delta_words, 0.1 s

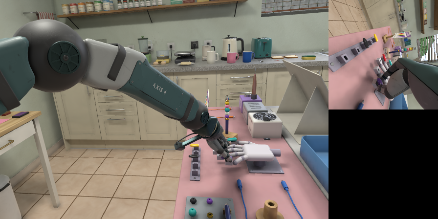R 171 390 648, 50 86 -9, 21 -2 98, 2, tips 12 35 123, 16 58 125, 7 45 63. Base. Camera 452, -2 32 95, 100 7 0

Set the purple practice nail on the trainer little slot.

R right 1 down 6 tipnear 1 cw 3 tipleft 5 close 2t508531485i506467483m500500500 B500500500
